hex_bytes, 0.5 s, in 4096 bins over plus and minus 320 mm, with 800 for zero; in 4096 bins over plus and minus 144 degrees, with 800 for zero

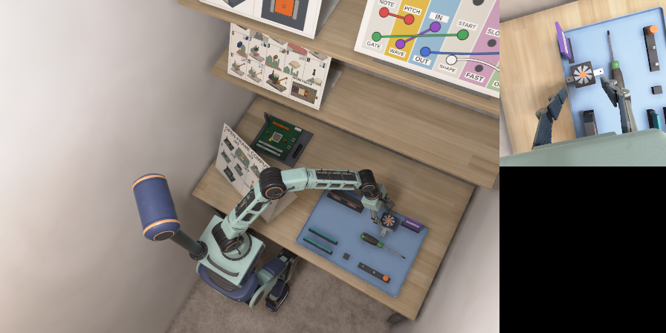R 242 1675 520, 29 95 -15, -48 1 -88, 82. Base. Camera 1800, -18 89 42, 98 19 0

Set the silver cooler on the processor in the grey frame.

85181A8A77FA80C7FF66F800800800
